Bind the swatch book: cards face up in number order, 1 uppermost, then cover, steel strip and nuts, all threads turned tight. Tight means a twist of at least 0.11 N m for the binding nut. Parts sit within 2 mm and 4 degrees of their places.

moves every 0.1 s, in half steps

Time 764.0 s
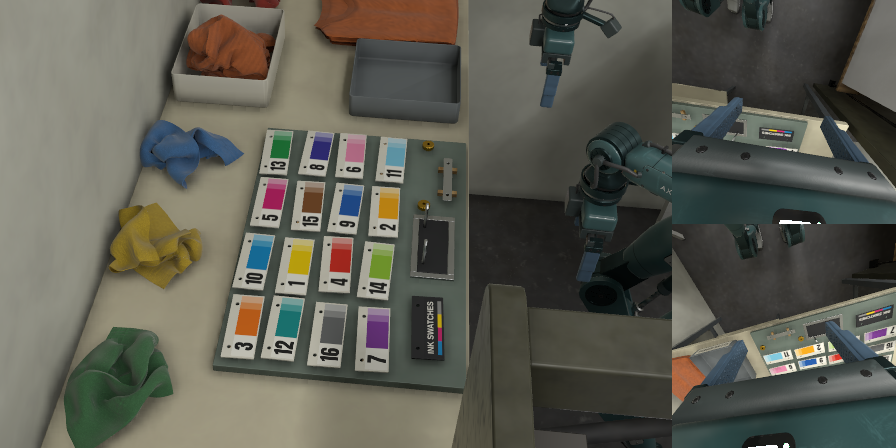C547 R601754573500600500482500402110e638711638 L605773493500600500483500401110e660719441

hold
R500494500 L500494500
R500482500e500482500 L500482500e500482500
R500464500e500464500 L500464500e500464500
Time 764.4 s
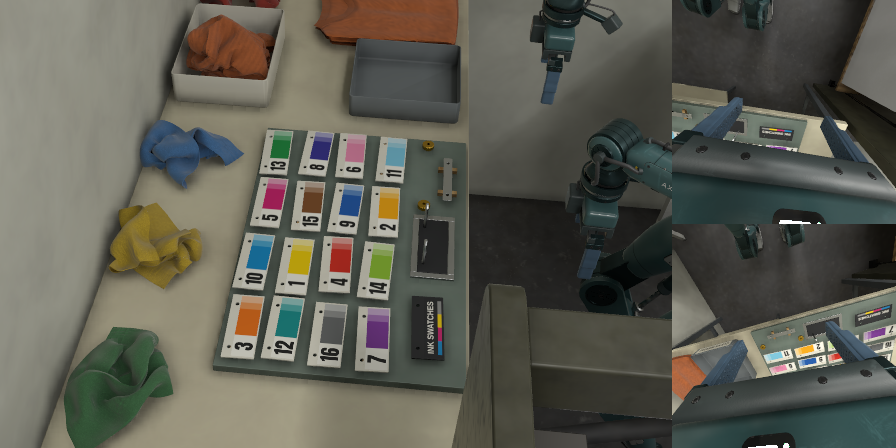C547 R601751573500600500482500402110e638710638 L605770493500600500483500401110e660718441

R500452500e500454500 L500452500e500454500
R500448500e501454498 L500448500e502454501
R500452500e501456498 L500452500e502454501
R500460500e500458500 L500460500e500458500
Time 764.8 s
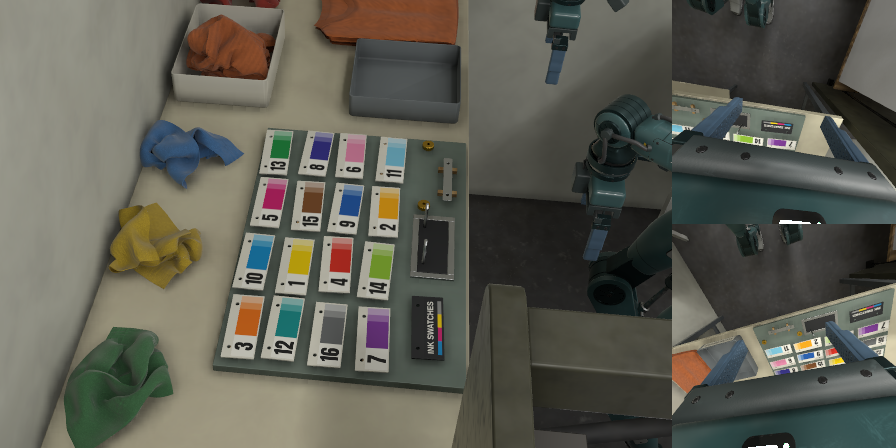C547 R601740573500600500482500402110e638700638 L605760493500600500483500401110e660708441

R500474500e498464504 L500474500e496464498
hold
hold
hold
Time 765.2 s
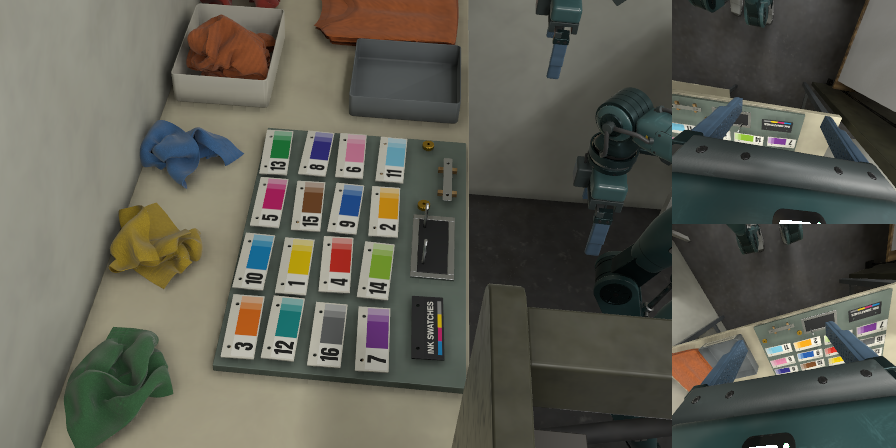C547 R601738573500600500482500402110e638696638 L605758493500600500483500401110e660703441

hold
hold
B501500500
B507502502
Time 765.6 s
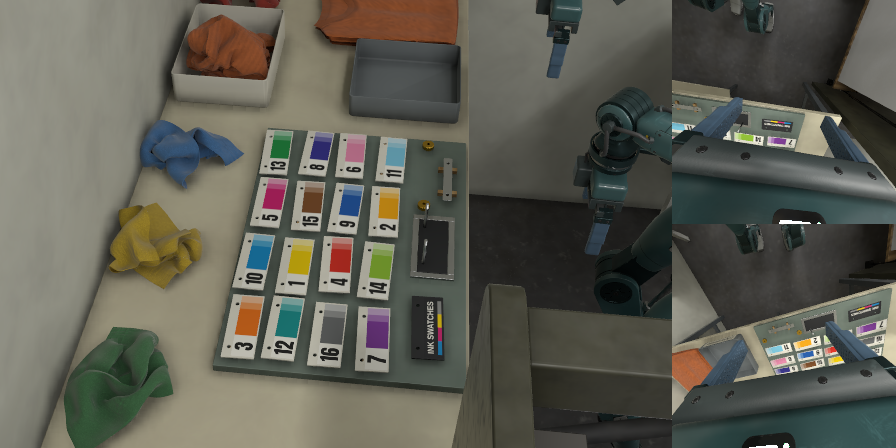C547 R600738573500600500482500402110e638696638 L605758493500600500483500401110e660703441

B518504504
B530507506
B540509508
B548511511
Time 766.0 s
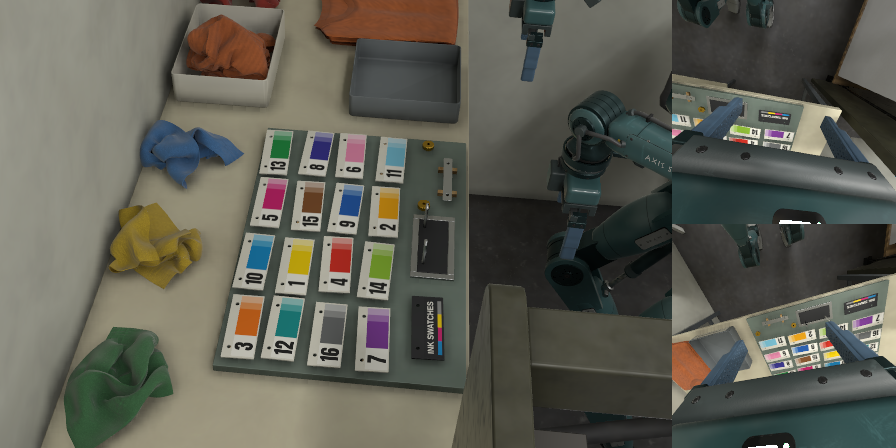C547 R586738570500600500484500401110e625695636 L592758490499600500485500401110e650703439

B555513512
B561514513
B564515514
B565515514
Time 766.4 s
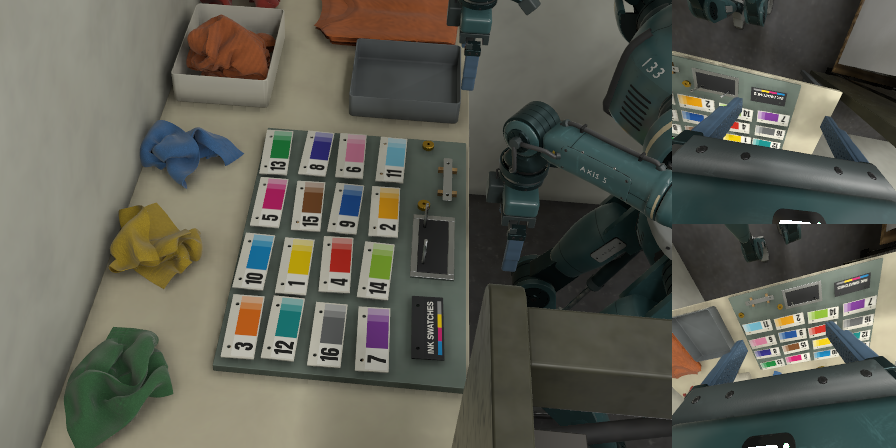C547 R559738563500600500488500401110e596695631 L568758483500600500489500401110e629703436

B564515514
B562514514
B557513513
B550512511
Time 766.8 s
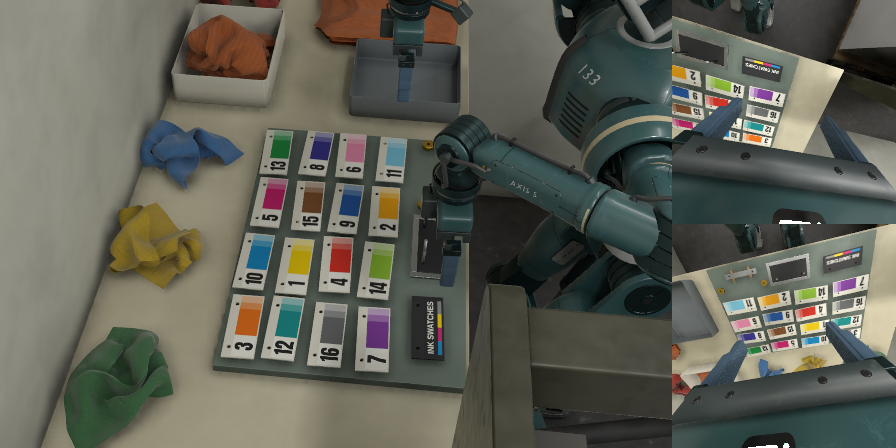C547 R532738556500600500492500400110e566696625 L544758476500600500493500400110e607703431

B542510509
B533507507
B522504504
B510502502
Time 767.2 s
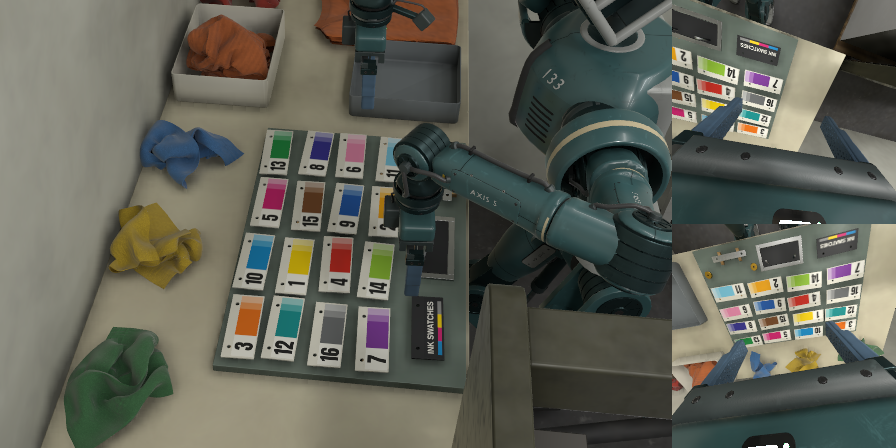C547 R519738552500600500494500400110e549696621 L533758473500600500495500400110e595703428

hold
hold
hold
hold
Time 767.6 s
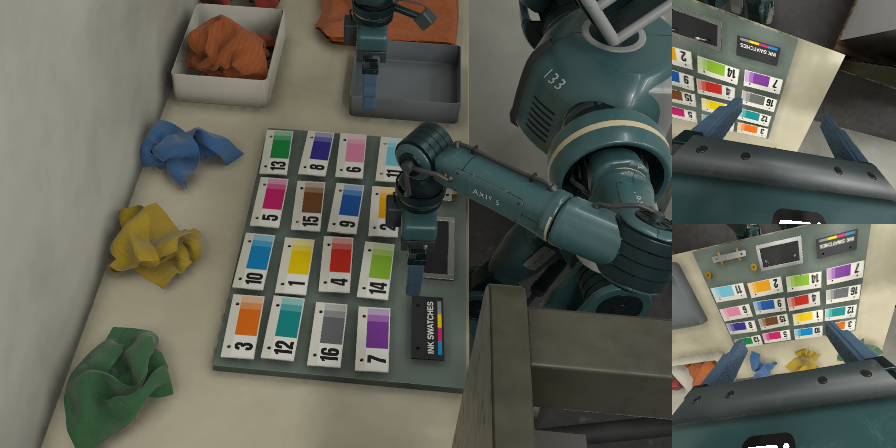C547 R520738552500600500494500400110e549696621 L534758473500600500495500400110e595703428

hold
hold
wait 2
L498502495
L497504487502500501500
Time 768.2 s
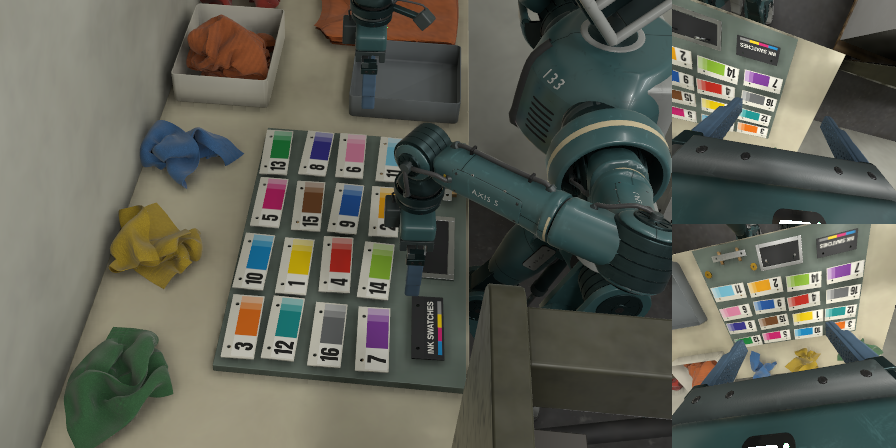C547 R520738552500600500494500400110e549696621 L533758472500600500495500400110e595703428

L496508480504502502500e513514491
L495512475505502503500e517518488
L495516470507502504500e518526487
L495520466507504504500e519532485
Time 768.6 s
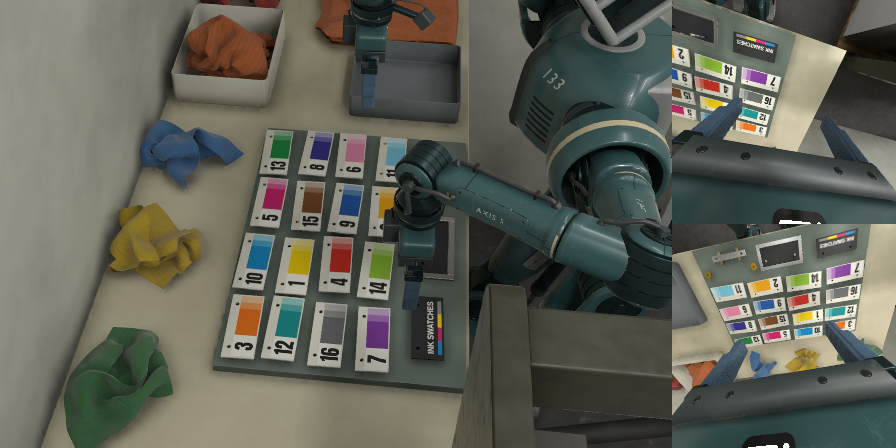C547 R520738552500600500494500400110e549695621 L532760467498600504494504400110e598708425

L494526463507506504500e520540483
L492534462509508504500e520546483
L493542465512510504500e517552484
L490550471512514504500e510558485
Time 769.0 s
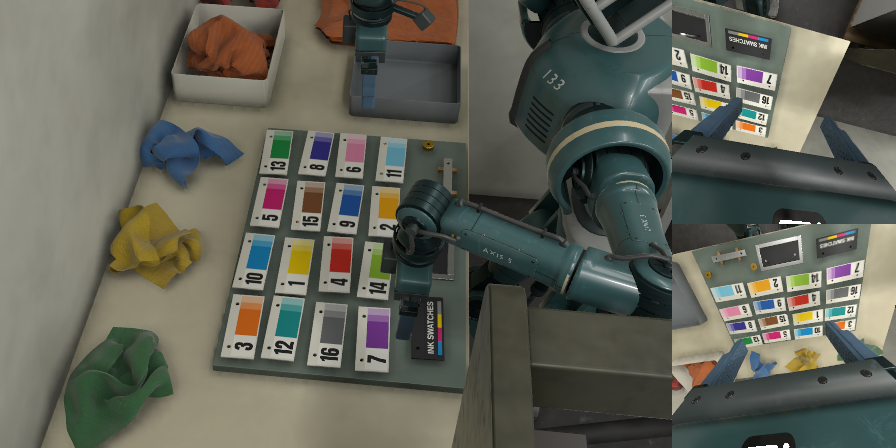C547 R520738552500600500494500400110e549696621 L531767459495599511488511401110e602718422

L488558479512518504500e504564487
L486564488512522504500e498566490
L483568498511526505500e488568492
L481572511509530504500
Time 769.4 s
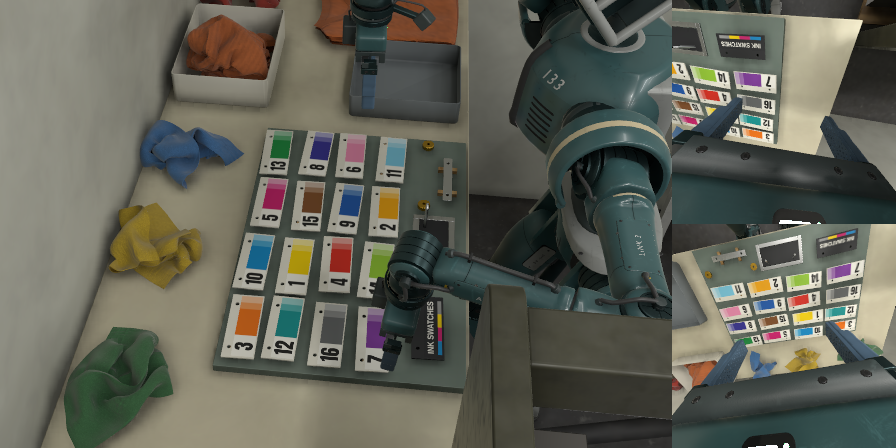C547 R520738552500600500494500400110e549696621 L528780456495598521472519406110e601732419

L477572524509536504500e470570503
L475574537507540504500e458562508
L470570547505544507500e454554513
L469564554503546508500e446550518
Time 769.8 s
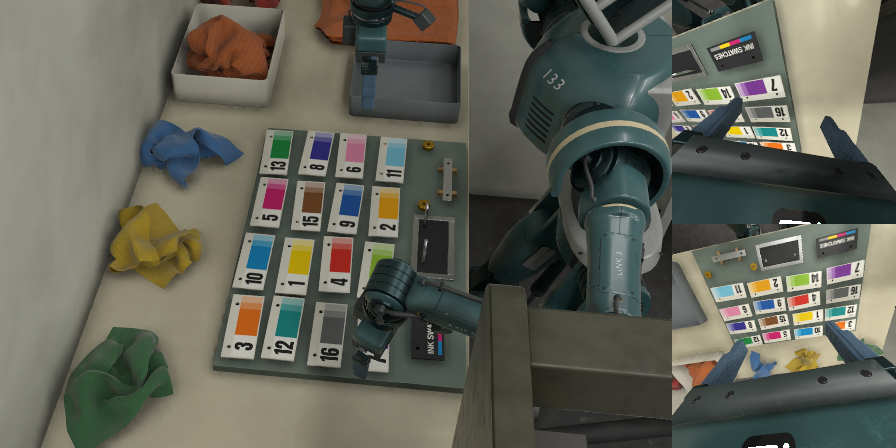C547 R520738552500600500494500400110e549696621 L522796463498596528446522419110e593746421

L469560558499550506500e442544523
L467554562496552509500e436532526
L466546564495552511500e434524530
L468538560493552510500e436514531
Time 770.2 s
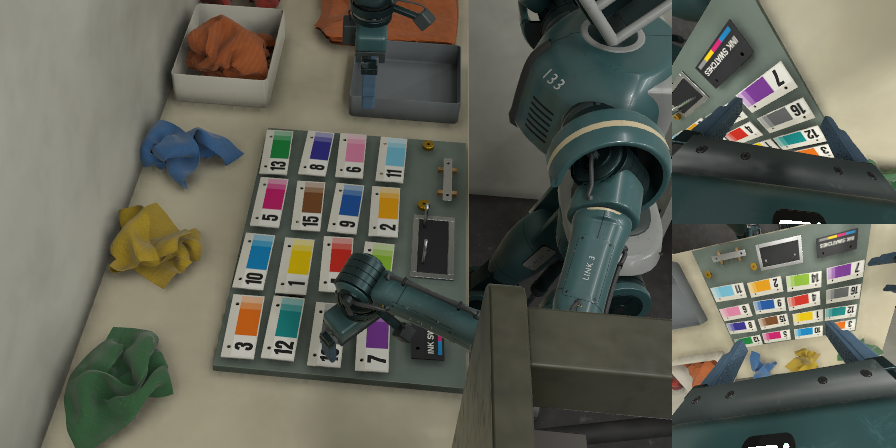C547 R520738552500600500494500400110e549696621 L515808476503597526418517445110e579753427

L471532555489550508500e437508533
L471526548487548509500e441502533
L472520542487546509500e446494531
L474514534487542509500e453486528
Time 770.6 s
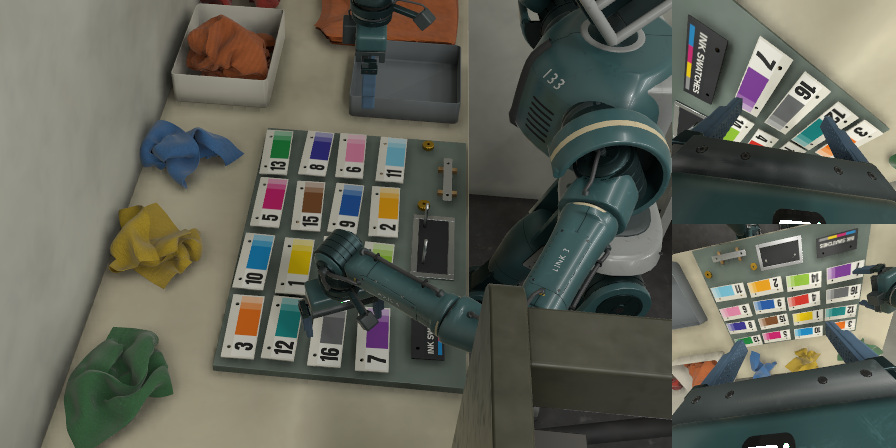C547 R520738552500600500494500400110e549695621 L509814486505599516403508477110e566754434

L476510526485538508500e457486528
L479508521485534508500e462484526
L480504517487528507500e469484522
L483502512490522506500e476484517
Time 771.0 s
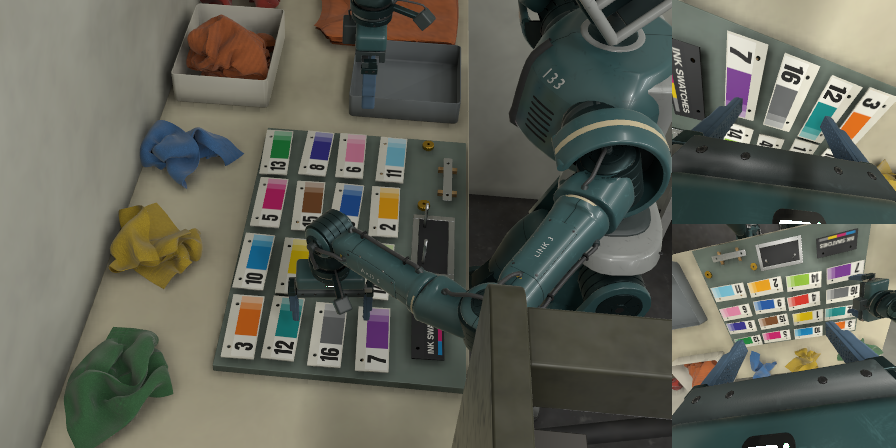C547 R520738552500600500494500400110e549695621 L504816491502600504400502502110e558751439

L487502507492516503500
L492500503495510502500
L496500503497506501500
L500500500
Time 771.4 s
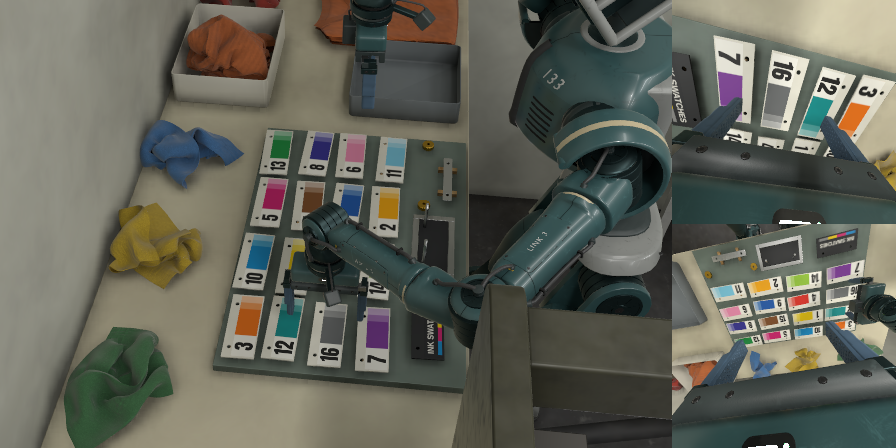C547 R520738552500600500494500400110e549696621 L502816493500600500401500511110e555749442

hold
hold
hold
L503510499500498500460
L503522499500498500460
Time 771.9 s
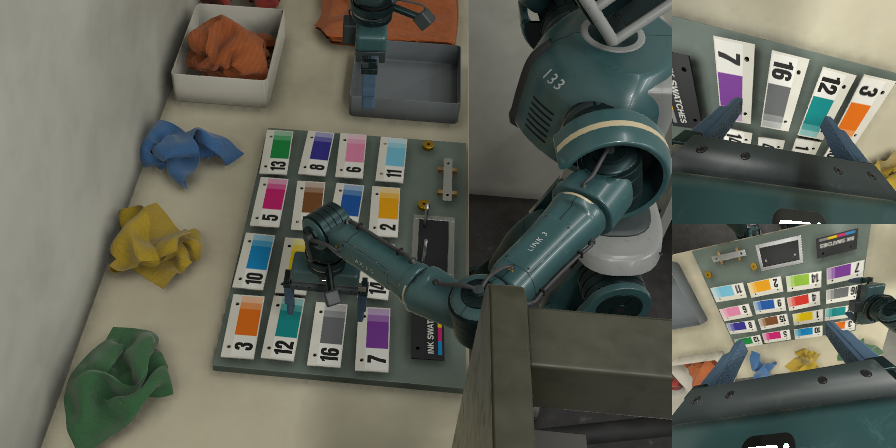C547 R520738552500600500494500400110e549696621 L502817492500600500401500510110e555750442

L504528497500500500460
L501528498500500500466
L501528498
L503528499
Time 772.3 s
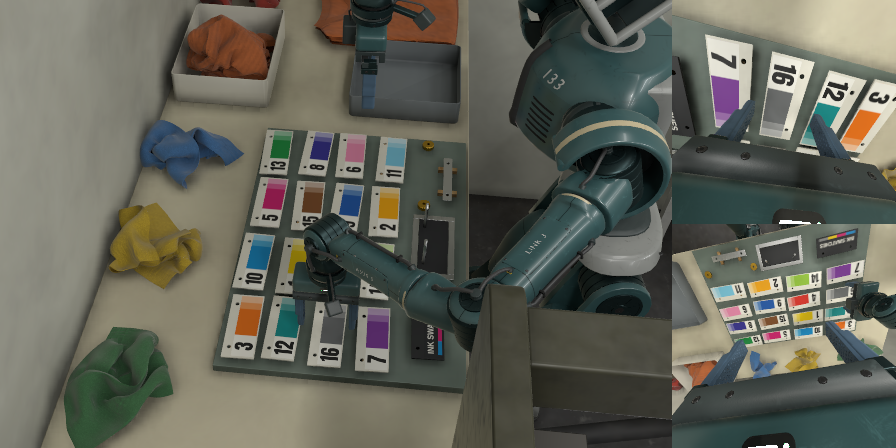C547 R520738552500600500494500400110e549696621 L503823492500600500400500510073e556752442

L504528497
L504528497
L500524500
L500520500
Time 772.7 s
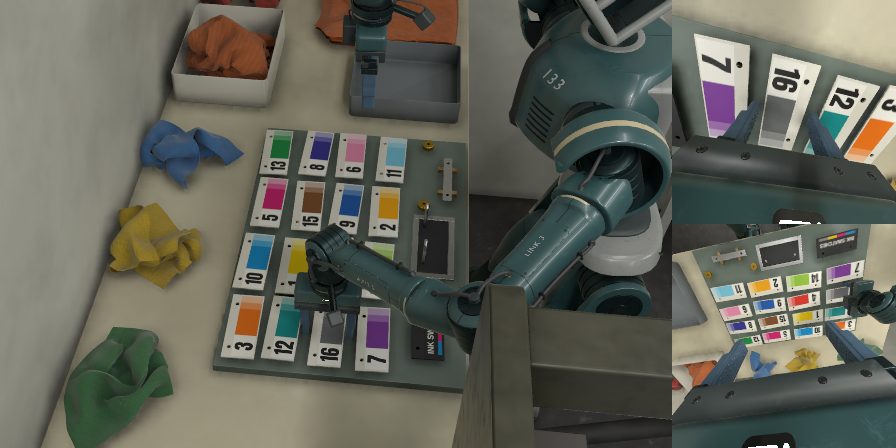C547 R520738552500600500494500400110e549696621 L503829491500600500400500510066e556755442

L500514500
hold
hold
L500500500501498503486
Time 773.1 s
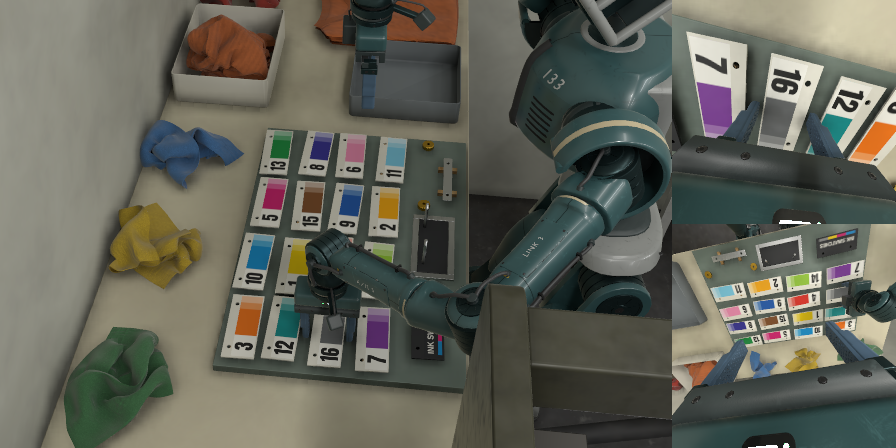C547 R520738552500600500494500400110e549696621 L503830491500600500400500510066e556755443

hold
L500500500500500500500
hold
R499502502500500500460 L500496500
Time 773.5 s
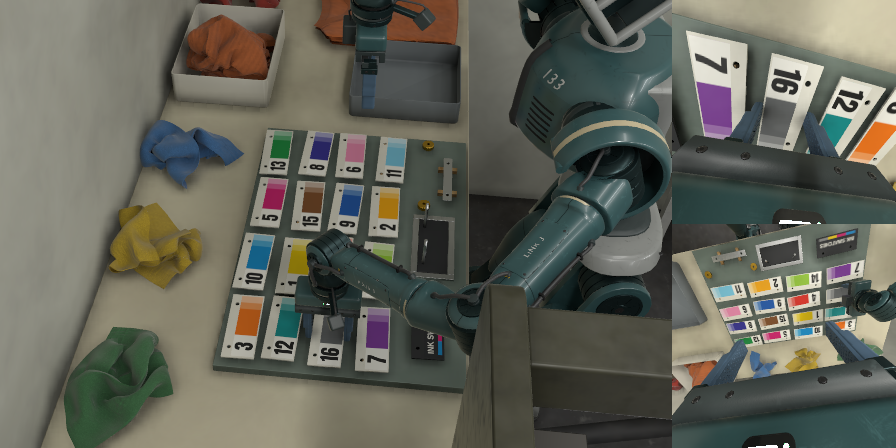C547 R520738552500600500494500400110e549696621 L503830492500600500400500509057e556755443

R496514503500504500460 L503480504e500486496
R492528507500512500460 L510462512e498478495
R488542512500522500464 L532450534
R485552513500530500500 L555448556
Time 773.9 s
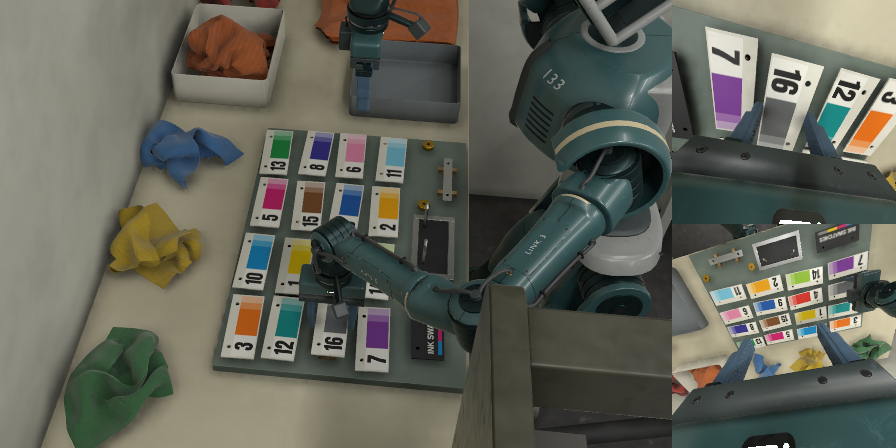C547 R518743553500600500486500401083e548697623 L506824495499600500400499509057e556752442

R481560515500534500500 L566448569
R479566516500536500500 L568450574
R479568516500536500500 L571456578
R479568516500536500500 L573464579
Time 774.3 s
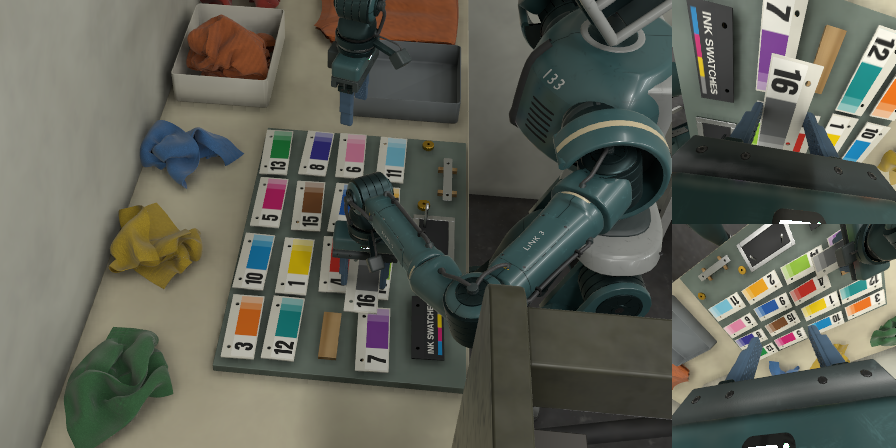C547 R514757556500600500460500408065e546703625 L521813511499600500400499509057e553750444

R479568516500536500500e493520510 L574478579
R479568516500536500500 L576490580
R479568516500536500500 L578498581e459512560
R479568516500536500500 L577500583
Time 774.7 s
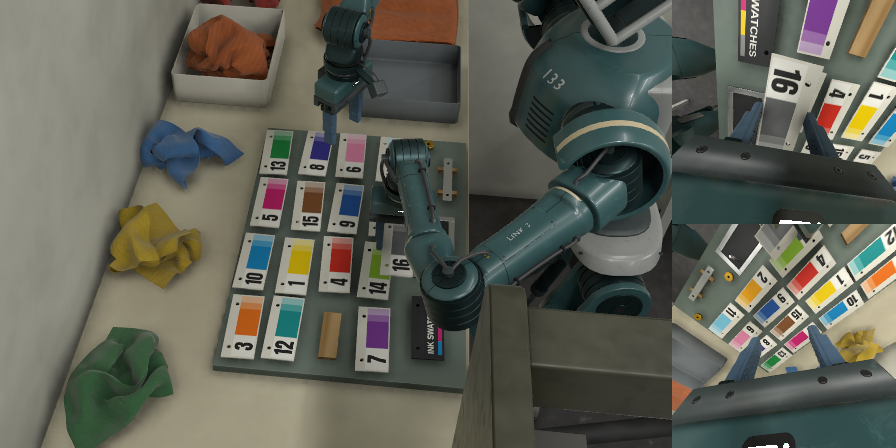C547 R509772560500600500437500422065e544708627 L537810528500600500400500510057e546753454

R480568517500536500500 L575502582
R480566517499536502500 L572504576
R479566516499536502500 L556506559502500501500
R479568516500536500500 L538508541
